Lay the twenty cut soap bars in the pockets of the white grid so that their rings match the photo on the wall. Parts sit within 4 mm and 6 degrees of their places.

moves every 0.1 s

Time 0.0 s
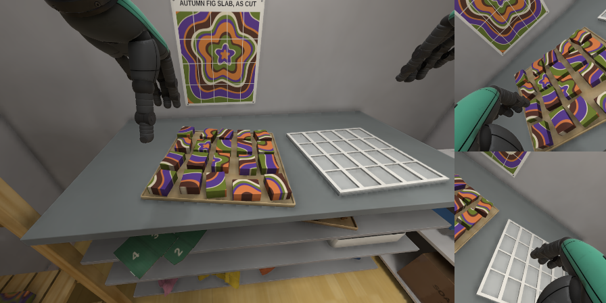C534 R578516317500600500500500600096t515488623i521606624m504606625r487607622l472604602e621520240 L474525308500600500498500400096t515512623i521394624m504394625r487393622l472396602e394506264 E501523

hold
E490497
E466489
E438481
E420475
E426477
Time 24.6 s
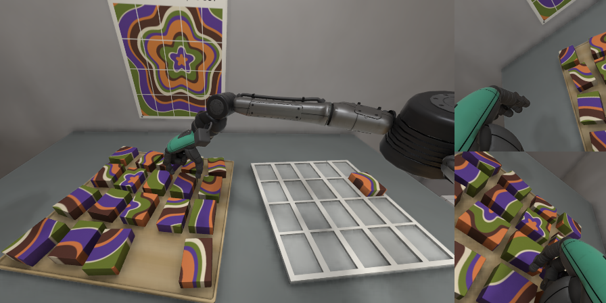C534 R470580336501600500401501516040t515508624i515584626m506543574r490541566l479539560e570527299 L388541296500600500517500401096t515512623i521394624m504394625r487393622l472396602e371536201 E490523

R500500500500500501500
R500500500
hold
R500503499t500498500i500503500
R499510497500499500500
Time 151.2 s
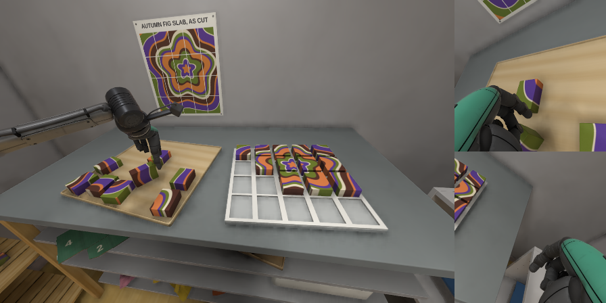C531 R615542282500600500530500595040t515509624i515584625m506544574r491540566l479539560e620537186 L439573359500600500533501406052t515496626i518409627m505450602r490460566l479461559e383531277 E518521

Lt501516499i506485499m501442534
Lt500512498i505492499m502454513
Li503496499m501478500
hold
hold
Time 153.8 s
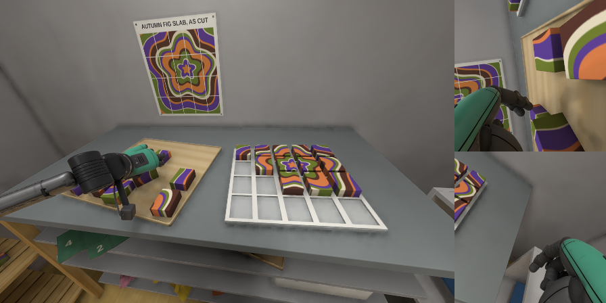C531 R615542282500600500530500595040t515509624i515584625m506544574r491540566l479539560e620537186 L427580354447561559426500433088t515504624i523402626m506402625r490460566l478461560e372547253 E518521

hold
L497503503
L494507506t500495501i500501500m500502500l500500499
L492509508t500498500i500500499l501500500
L491509509t500498500i500499500m500501500
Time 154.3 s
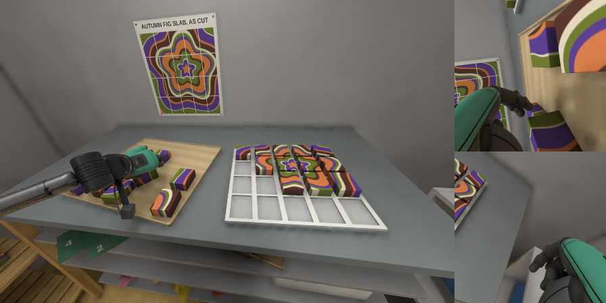C531 R615542282500600500530500595040t515509624i515584625m506544574r491540566l479539560e620537186 L425582356447562558426500433084t515502625i523403626m506403625r490460566l479461559e372547253 E518521

L492508509t500493501i500502501m500504500r500500498l500500499
L493507507t500501500i500502500m500500499r499500500l500501500
L496505505m500499500r500500501l500501500
L497504503m500498500r500500501l500500501
hold
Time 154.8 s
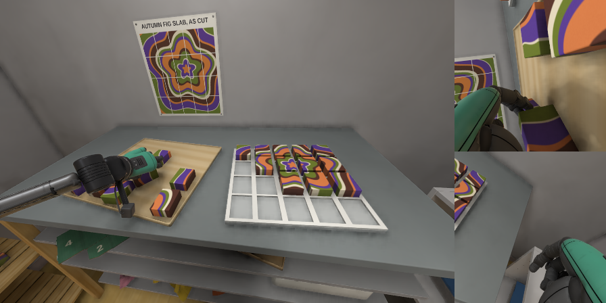C531 R615542282500600500530500595040t515509624i515584625m506544574r491540566l479539560e620537186 L422585360447562558426500433083t515502625i523404626m506404625r490460566l479462560e372547253 E518521

hold
hold
Lt500496500i500505500m500506500
Lt500491500i500510500m500510500
Lt500498500i500501500m500502500l500500499
Lt500493501i500502501m500502500r500500498l501500498
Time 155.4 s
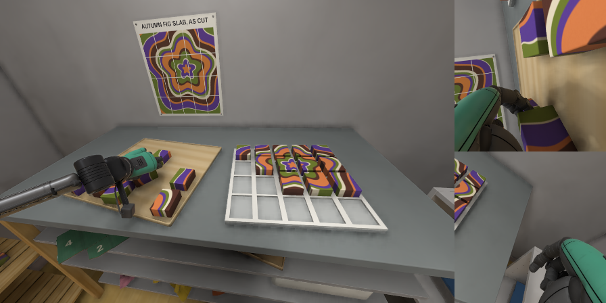C531 R615542282500600500530500595040t515509624i515584625m506544574r491540566l479539560e620537186 L422585360447562558426500433074t515498625i523409625m506410625r490460566l478461560e372547253 E518521

Lt501485501i500505501m500505500r500500497l501500497
Lt501481500i500509500m500508499r500500497
Lm500509499r500500497l501500497
Lt501483499i499509500m500510499r500500497
L500499501i499510500r500500497l501499498
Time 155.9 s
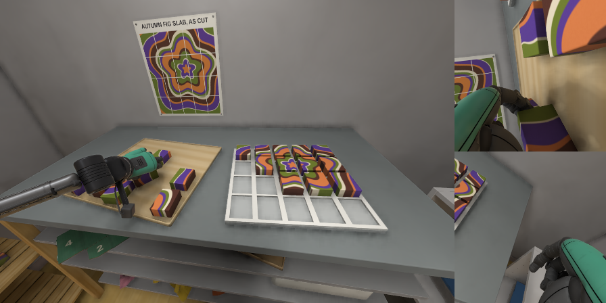C531 R615542282500600500530500595040t515509624i515584625m506544574r491540566l479539560e620537186 L422585360447562558426500433071t515495625i524409626m507409625r490460562l479461556e372547253 E518521

L500497501r500500497l500500498
L501495501l500500498
L501494501i500509500r500499497l500500498
L502493501499500497500
L502494501495499493500
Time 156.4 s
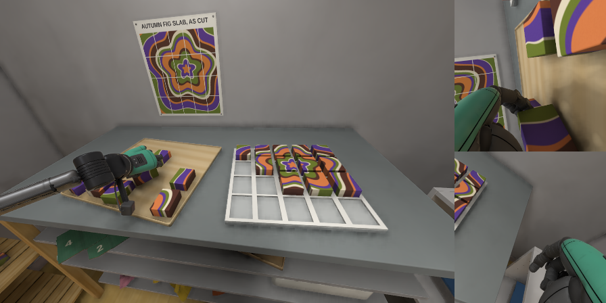C531 R615542282500600500530500595040t515509624i515584625m506544574r491540566l479539560e620537186 L422584360448563558426500433071t516496625i524410625m507410625r490459558l479460553e372546254 E518521

L502494502492497488500t500482499r499499499l500499499
L501495502489496485500
L501495503487495482500
L502496503485494479500r500499499l500499499
L502496503484494477500
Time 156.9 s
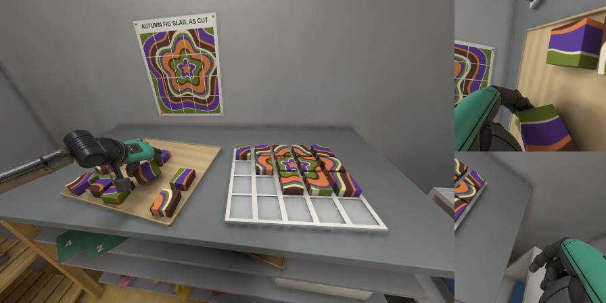C531 R615542282500600500530500595040t515509624i515584625m506544574r491540566l479539560e620537186 L424582361465585540432506427071t516496625i524410625m507410625r490458557l478459552e373544257 E518521

L502496503483494476500
L502497503482493475500
L501498503481493474500
L501500503481493474500
L501500504482493474500
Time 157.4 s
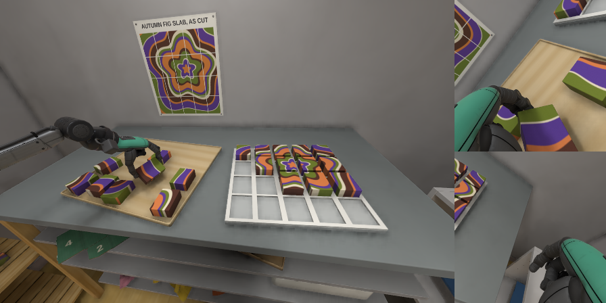C531 R615542282500600500530500595040t515509624i515584625m506544574r491540566l479539560e620537186 L426582362503600508445509417071t515496625i524410625m507410625r490458556l478459551e374541262 E518521

L501501503482493475500
L501502503483494476500
L501503502484494477500
L501503502486494479500
L501503501488495482500
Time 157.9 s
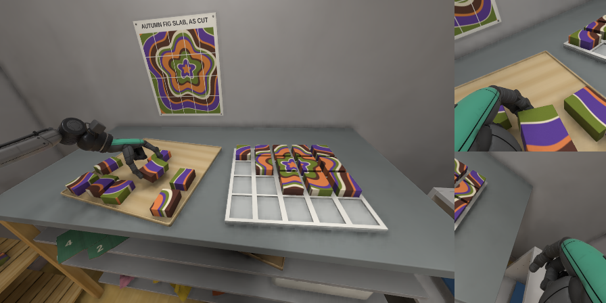C531 R615542282500600500530500595040t515509624i515584625m506544574r491540566l479539560e620537186 L428583362543588483457504410071t515496625i524410625m507410625r490458556l478459551e377540267 E518521

L501502501490496486500
L500502501493497490500
hold
hold
hold
hold
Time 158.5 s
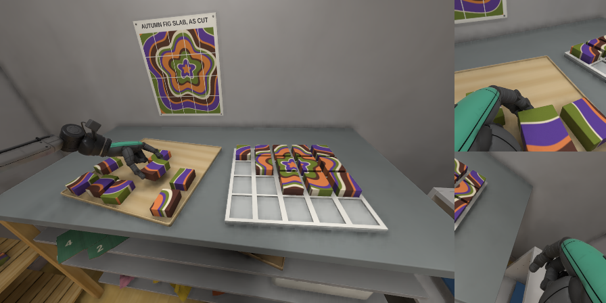C531 R615542282500600500530500595040t515509624i515584625m506544574r491540566l479539560e620537186 L429584362557579477461500408071t515496625i524410625m507410625r490458556l478459551e378539269 E518521

hold
L500499499
hold
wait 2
L501505498
L501510497
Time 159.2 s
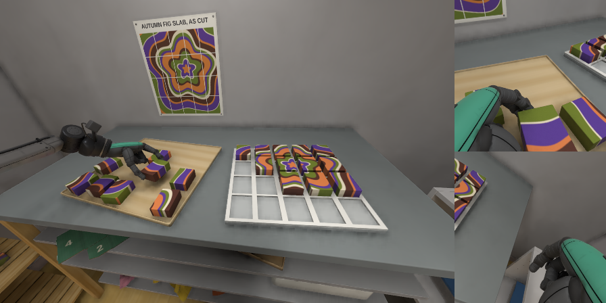C531 R615542282500600500530500595040t515509624i515584625m506544574r491540566l479539560e620537186 L429585362557579477461500408071t515496625i524410625m507410625r490458556l478459551e378540269 E518521

L502514496
L502513496t502482500i499508501r500499499
L501511497
L500508499
L499506500
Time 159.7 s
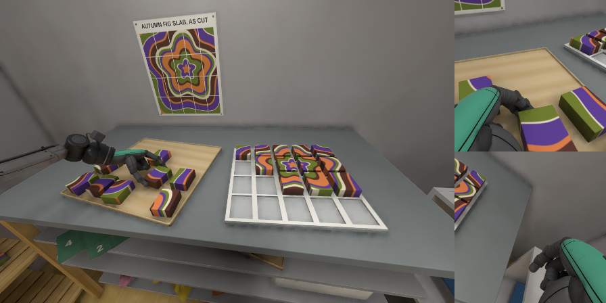C531 R615542282500600500530500595040t515509624i515584625m506544574r491540566l479539560e620537186 L429591361557579477461500408071t515496625i523410626m506410625r490457556l478459551e377540268 E518521

L500504500
hold
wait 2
Lt501491500i500504500m500504500
Lt499500500i500500501m500501500
Lt500501500i500499500m500499500
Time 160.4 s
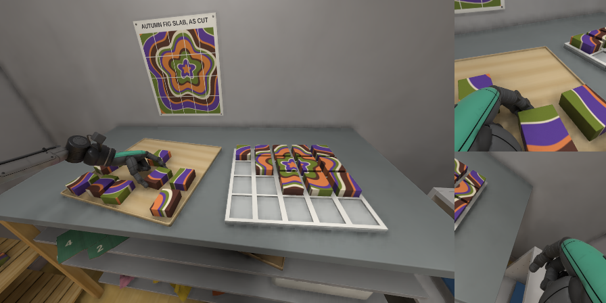C531 R615542282500600500530500595040t515509624i515584625m506544574r491540566l479539560e620537186 L429592361557579477461501408073t515497625i524409626m507409625r490457556l478459551e377540268 E518521

Lt500501500i500498500m500498500
Lt501501500i500498500m500498500
Lt501502500i500497500m500497500
Lt500502500i500499500
Lt500502500m500497500r500502502l500501501
Lt500502500i500499499r500501503l500501503
Lr500502507l501503504
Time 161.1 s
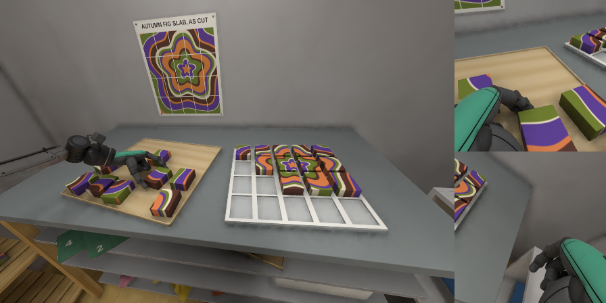C531 R615542282500600500530500595040t515509624i515584625m506544574r491540566l479539560e620537186 L429592361557579477461500408081t515501625i524406626m507404625r490459558l478460553e377540269 E518521

L500499500l501501506
L499496500i500499500l500500504
L498492500i500499500r500500502l500500502
L496489500r500500502l500500502
L498486500502500504500r500500502
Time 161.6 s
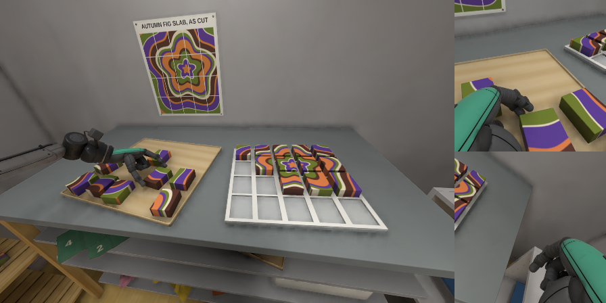C531 R615542282500600500530500595040t515509624i515584625m506544574r491540566l479539560e620537186 L428589361556579477461500408082t515502625i524404625m507404625r490460564l478461558e377540268 E518521

L502484499505500513500r500500502
L506482497508499520500l501500501
L507481496509496525500r500500501
L507482496509491526500
L507484497508484526500
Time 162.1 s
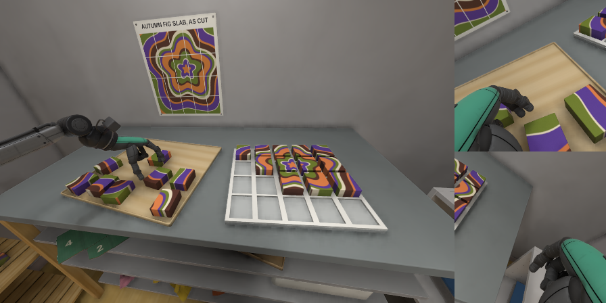C531 R615542282500600500530500595040t515509624i515584625m506544574r491540566l479539560e620537186 L430580360524597492469500405083t515502625i524404625m507404625r490460566l479461559e375540264 E518521

L506488498506480524500
L505492499504479521500
L504496500502484514500
L502500500501492507500
hold
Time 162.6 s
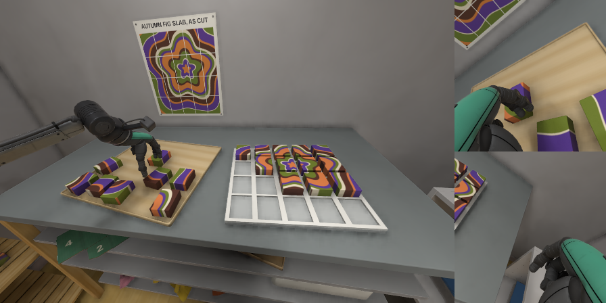C531 R615542282500600500530500595040t515509624i515584625m506544574r491540566l479539560e620537186 L431578360500600500495500400083t515502625i524404625m507404625r490460566l479461559e377538267 E518521

hold
hold
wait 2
L500499500t500502500i499498500m499506499
Lt499505500i496495500m498527492
Lt500508499i494492499m499547471
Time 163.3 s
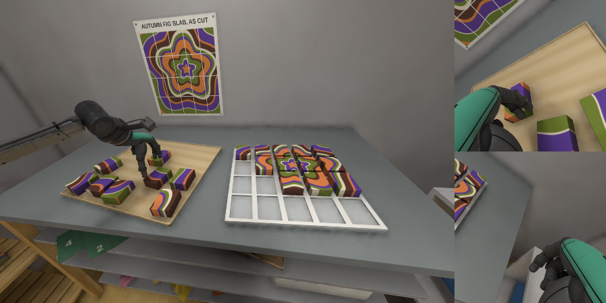C531 R615542282500600500530500595040t515509624i515584625m506544574r491540566l479539560e620537186 L431578360500600500494500400081t515504625i522402625m505414623r490460566l479461559e377538267 E518521

Lt500508498i493493498m500543455
hold
Lt500503499m501506481
Li499499500m501502493
Lm501500495
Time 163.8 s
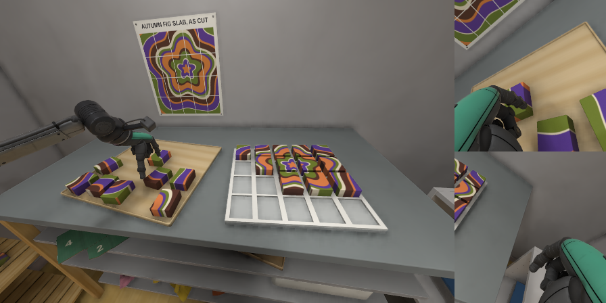C531 R615542282500600500530500595040t515509624i515584625m506544574r491540566l479539560e620537186 L431578360500600500494500400072t515512623i515394623m506457578r490460566l479461559e377538267 E518521

hold
L500500500500499500500t500492502i500508502
L500498499500496500500t500486502i500512502
L500496499500493500500t500484501i500511501
L501495499500488500500t500488500i500511500
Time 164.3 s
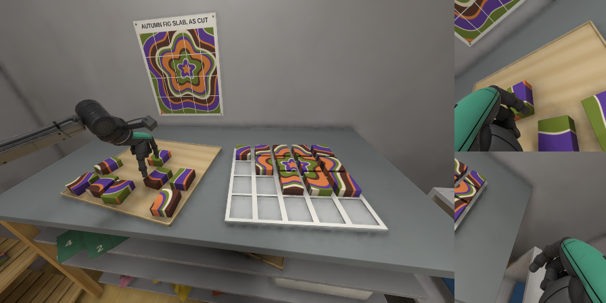C531 R615542282500600500530500595040t515509624i515584625m506544574r491540566l479539560e620537186 L431577359500600500499500400054t515500625i515406626m507456574r490460566l479461559e377538268 E518521

L501496499500483500500t500497500i500504500
L501497499500477500500t500498500i500501500
L501498499500473501500t500497500i500501500
L502499499500468501500t500489500i500509500m500500499r500500499l500500499
L503500499500465501500t500499500i500501500m499500500r500500501l500500501
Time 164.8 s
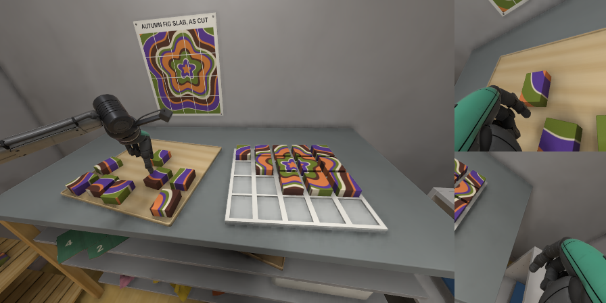C531 R615542282500600500530500595040t515509624i515584625m506544574r491540566l479539560e620537186 L432576359500600500540500408042t515492625i515413626m507456574r490460566l479461559e381535274 E518521

L502501499500463500500t500502500i499500500l500500501
L502502499500463500500i500497500r500500501e520487526
L502505499500466501500
L502506499500471501500l500500499
L501511499500478500500
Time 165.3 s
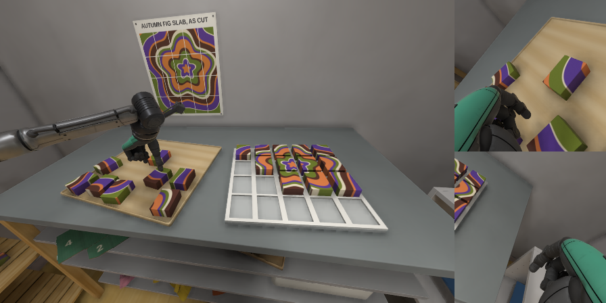C531 R615542282500600500530500595040t515509624i515584625m506544574r491540566l479539560e620536186 L433578358500600500585500447044t515493625i515413626m506456574r490460567l479461560e391531286 E518521

L500513500500484500500
L500509500500491500500
hold
hold
L501506500
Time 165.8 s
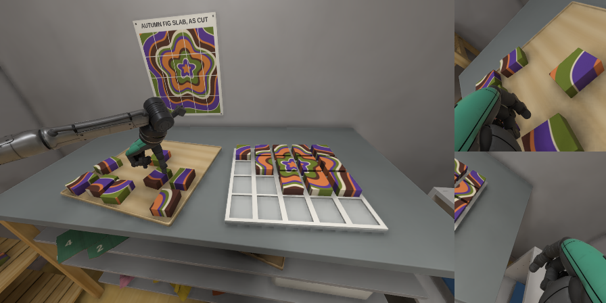C531 R615542282500600500530500595040t515509624i515584625m506544574r491540566l479539560e620537186 L433581358500600500592500460044t515494625i515413626m506456574r490460566l479461559e393531289 E518521

L501513501
L501516501
L500514500
L500511500
L500509499
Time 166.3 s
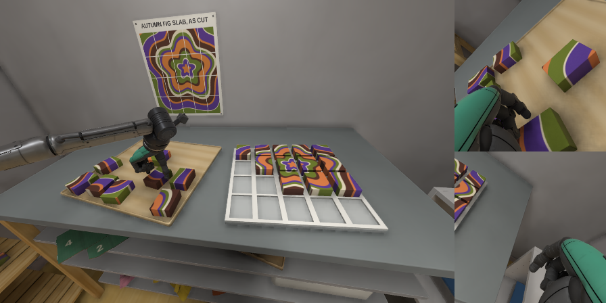C531 R615542282500600500530500595040t515509624i515584625m506544574r491540566l479539560e620536186 L434588359500600500592500460044t515494625i515413626m506456574r490460566l479461559e394533290 E518521

hold
L500501500
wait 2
Lt500498500i500502500
Lt500492500i500507500
Lt500499500i500500499
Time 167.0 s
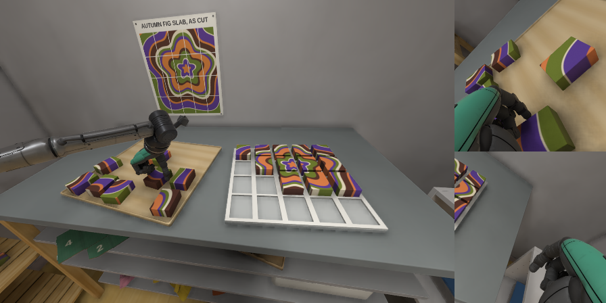C531 R615542282500600500530500595040t515509624i515584625m506544574r491540566l479539560e620537186 L434589359500600500592500460041t515491625i515415626m506456574r490460566l479461559e394534290 E518521

Lt500495500i500504500m501500499r500500499
Lt500499500m501500500
Lt500497500i500505500
Lt500497500i500505500
Li500499500
Li500504500
Lt501491499i501509499m500500497r500500498l500500498
Lt501487498i501516498r500500497l501500497
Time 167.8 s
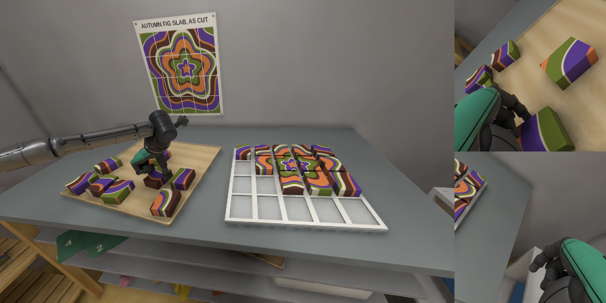C531 R615542282500600500530500595040t515509624i515584625m506544574r491540566l479539560e620537186 L434589359500600500592500460034t515487625i515420625m507456573r490460565l478461559e394534290 E518521

Lt501487498m500500497
L500498500t501485498i501516498m500500497r500500497l501499497
L500492499m500500497r500500497
L500484499m500500497l500500498
L502473499500502500500m500500497r500500497l500500498
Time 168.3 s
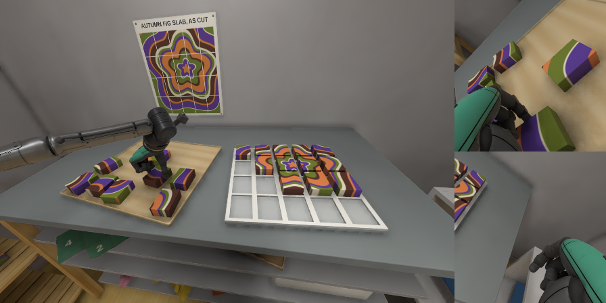C531 R615542282500600500530500595040t515509624i515584625m506544574r491540566l479539560e620536186 L434586358500600500592500460033t515487624i515421625m507456568r490460561l479460555e394533290 E518521

L507466498500506500500
L520468493500515500500i502514498m500500497r500499497l500499498
L533476488500525500500e498490497
L544486484500534500500
L549493483500539500500t500485498i501515498m500499498r499499499l500499499
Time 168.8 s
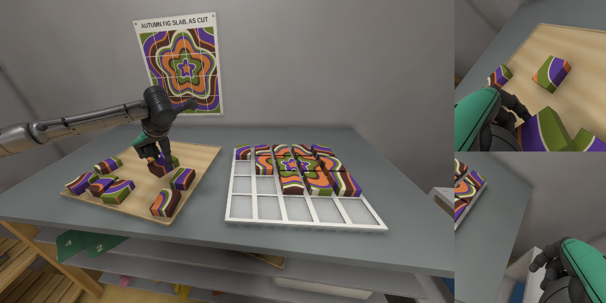C531 R615542282500600500530500595040t515509624i515584625m506544574r491540566l479539560e620536186 L446573354500600501574501433033t515487624i516421625m507456565r491459557l479459552e393529288 E518521

L551497482500540500500
L551499482499540500500
L552499482499541499500r500499499e501497501
L552500482499541499500e502495502
L552499482500541499500
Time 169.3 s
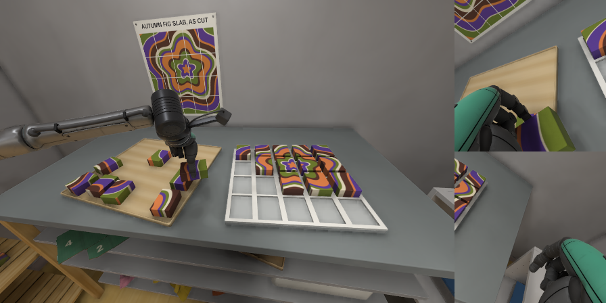C531 R615542282500600500530500595040t515509624i515584625m506544574r491540566l479539560e620537186 L472573345499600500513500401033t515487624i515421625m507455563r490458556l478458551e394528289 E518521

L552500482500541499500
L553500482500541499500
L553500482500541499500
L552500482500541499500e518497513
L552499482499541499500
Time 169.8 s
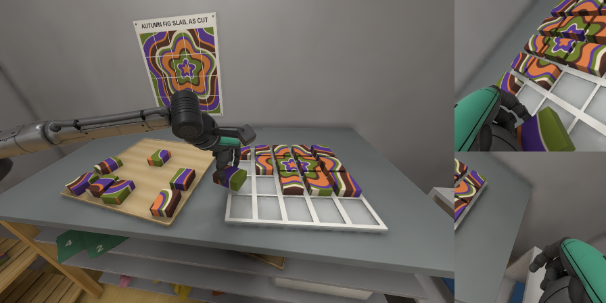C531 R615542282500600500530500595040t515509624i515584625m506544574r491540566l479539560e620537186 L498573336499600500444500417033t515487624i515421625m507455563r490458556l478459551e401527294 E518521

L552499483499541499500
L552499483499541499500
L552501483500540499500
L551502483500540499500t502485498i501514498r500499499
L547505484499536499500e541508516
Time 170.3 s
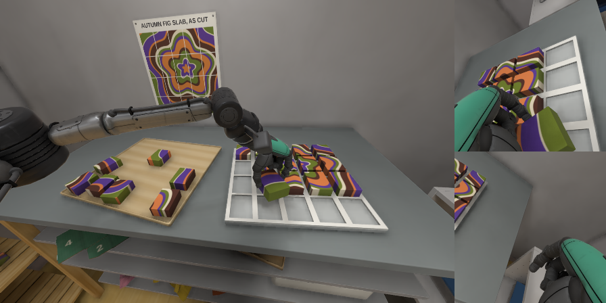C531 R615542282500600500530500595040t515509624i515584625m506544574r491540566l479539560e620536186 L524573327499600501404499473033t515487624i515421625m507455563r490458556l478459551e418529304 E518521

L540508487499531499500
L530511490499523499500
L520513493500516499500
L510508496500508499500
L503503499500503499500
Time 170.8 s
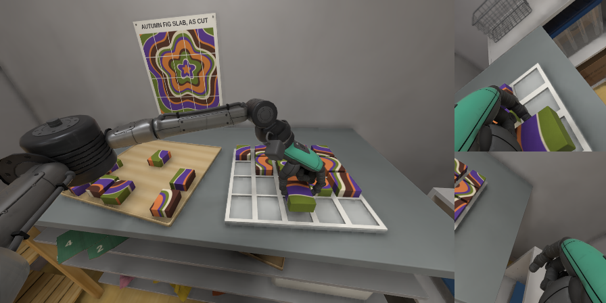C531 R615543282500600500530500595040t515509624i515584625m506544574r491540566l479539560e620537186 L538579322500600500401500510033t516486624i515421625m507455563r490457556l478459551e432534308 E518521

hold
L500499500
hold
L502505500
L502511500500501500500
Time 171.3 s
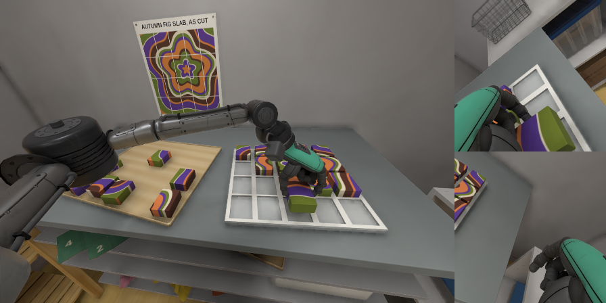C531 R615542282500600500530500595040t515509624i515584625m506544574r491540566l479539560e620537186 L538579322500600500401500511033t515486624i515421625m507455563r490457556l478459551e432535309 E518521

L501516500
L500516500
L500515500t500486498
L500512500
L500508500
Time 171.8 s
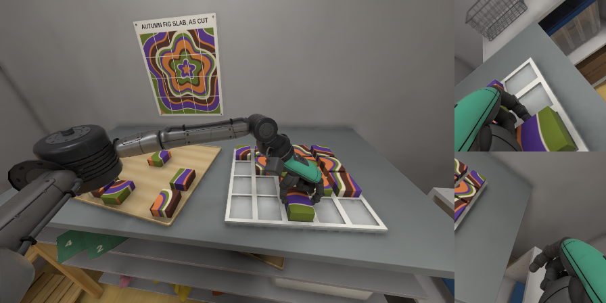C531 R615542282500600500530500595040t515509624i515584625m506544574r491540566l479539560e620537186 L539587322500600500401500512034t515487624i515421625m507455563r490457556l478459551e433539309 E518521

L500505500
L500502500
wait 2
Lt500493500i501507500
Lt501500500i501500500
Lt500501500i500499500
Lt500501500i500499500
Lt500502500i500498500
Lt500503500i500497500
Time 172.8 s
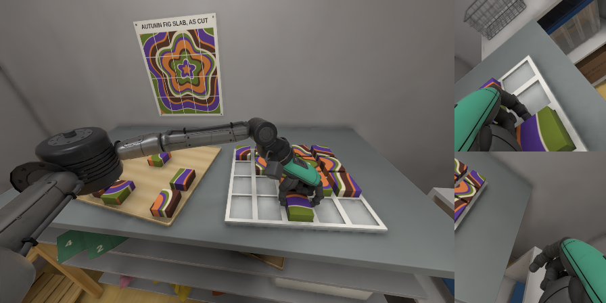C531 R615543282500600500530500595040t515509624i515584625m506544574r491540566l479539560e620537186 L539589323500600500401500512038t515490624i515418625m507455563r490457556l478459551e433540309 E518521

Lt500504500i500497500
Lt500502500m500501504r500502504l500501502
Lm500501507l501502505
Li500499500m500502507r500502507l500501504
L500495500m500500506
L500488500t500499500m500500504r500501504l500500502e500491500
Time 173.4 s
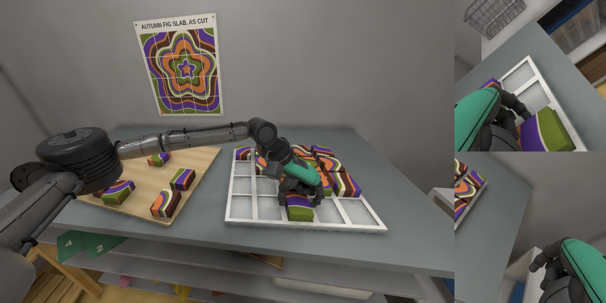C531 R615542282500600500530500595040t515509624i515584625m506544574r491540566l479539560e620537186 L539588323500600500401500512041t515492624i515415625m507457571r490460562l478460555e433539309 E518521

L495479500m500499503r500500502
L487474500r500500502
L472475502r500500502l500500502
L456482504500501500500
L442489506e451500485
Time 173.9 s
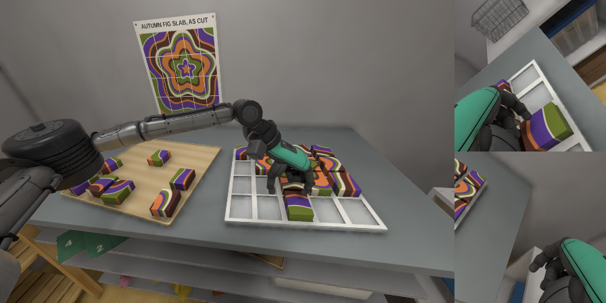C531 R615542282500600500530500595040t515509624i515584625m506544574r491540566l479539560e620537186 L528577323500600500401500512041t515491624i515415625m507456574r490460566l478460558e423535307 E518521

L433495506l501500501e446502479
L429498506499501500500e444504473
L427500506499502501500e446506468
L426500506l500501501e451506465
L426500506e457503463
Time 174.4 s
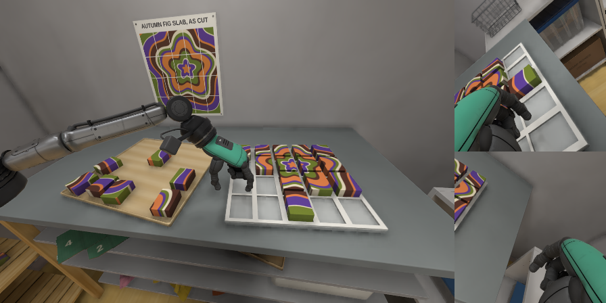C531 R615542282500600500530500595040t515509624i515584625m506544574r491540566l479539560e620537186 L493576327501600500401501514040t515491624i515415625m507456574r490460566l479461559e396537292 E518521

L427501506500501501500
L428501507500502501500
L431505506
L439508506
L451511505499501500500
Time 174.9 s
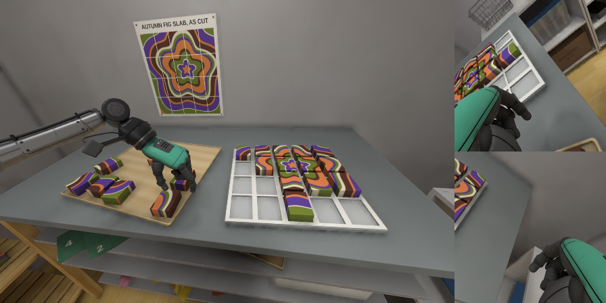C531 R615543282500600500530500595040t515509624i515584625m506544574r491540566l479539560e620537186 L459578330500600501401500515040t515491624i515415625m507456574r490460566l479461560e381539274 E518521

L466513503
L480511502
L491506501
hold
hold
hold
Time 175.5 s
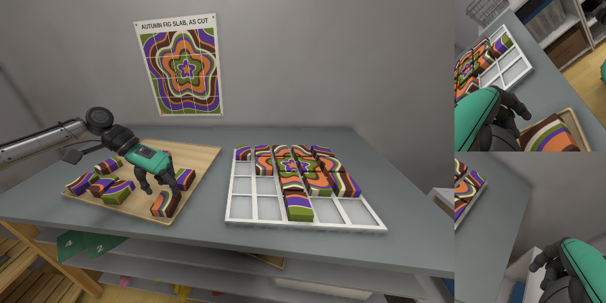C531 R615543282500600500530500595040t515509624i515584625m506544574r491540566l479539560e620537186 L449582331501600500401501516040t515491624i515415625m507456574r490460566l479461560e378540270 E518521

L501506501t500502500i500498500
L501512501500499501500
L500516501t500502500i500498500
L500514500
L500511500
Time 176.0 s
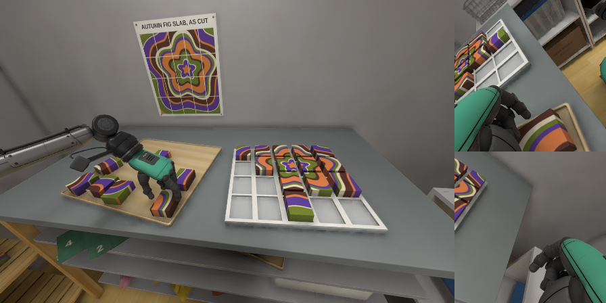C531 R615543282500600500530500595040t515509624i515584625m506544574r491540566l479539560e620537186 L449588332499600500401500515043t515493624i515413625m507456574r490460566l479461560e378540270 E518521

L500508500
L500505500
hold
hold
hold
Lt500495500i500505500
